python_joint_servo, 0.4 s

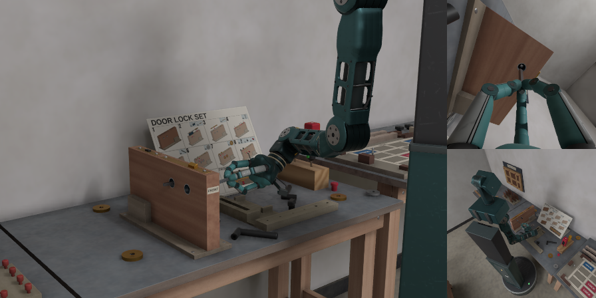R joints 40 -2 85 48 -94 -104, 399 26 156, 46 89 -2, 0 2 100, 3, tips 0 -8 151, 7 4 152, -10 6 152. Torso joints 748. Base. Camera -189 1386 592, 40 -89 -23, -91 -41 0
arm.servo_j([0.696, -0.038, 1.478, 0.831, -1.642, -1.820])
arm.gripper.move(0.003)
arm.move_thumb(0.000, -0.008, 0.151)
arm.move_index(0.007, 0.004, 0.152)
arm.move_middle(-0.010, 0.006, 0.152)
torso.move(0.748)
base.move(0.000, 0.000, 0.000)

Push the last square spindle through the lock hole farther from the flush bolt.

arm.servo_j([0.658, -0.038, 1.455, 0.857, -1.604, -1.800])
arm.gripper.move(0.005)
arm.move_thumb(-0.001, 0.006, 0.143)
arm.move_index(-0.013, -0.005, 0.139)
arm.move_middle(0.011, -0.006, 0.137)
